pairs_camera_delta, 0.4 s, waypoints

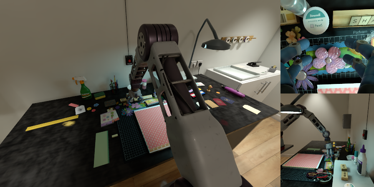R -50 71 877, -7 69 72, 96 -16 24, 64, tips 18 -40 141, 18 40 141, -18 40 141, -18 -40 141. Camera 1337, 0 -83 -56

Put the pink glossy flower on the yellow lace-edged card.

position x=-1 y=+14 z=+12 rotation rx=-0.1 ry=-0.4 rz=-0.1 grip=-6 thumb thumb_x=+0 thumb_y=+4 thumb_z=-1 index index_x=+0 index_y=-5 index_z=-1 middle middle_x=+0 middle_y=-5 middle_z=-1 ring ring_x=+0 ring_y=+5 ring_z=-1
